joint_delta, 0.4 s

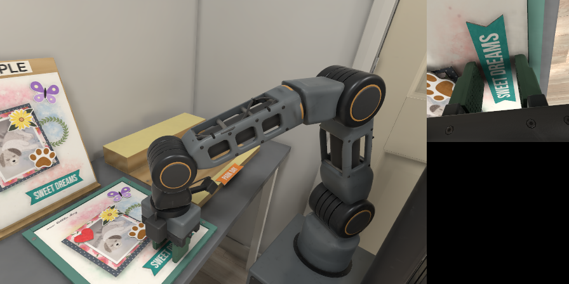R joints -62 14 100 0 66 -38, 266 381 16, 0 0 -100, -99 -16 0, 39. Torso joints 192. Base. Camera 6 596 416, 57 -69 -45, -74 -66 8

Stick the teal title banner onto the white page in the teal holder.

R500498496500506500498
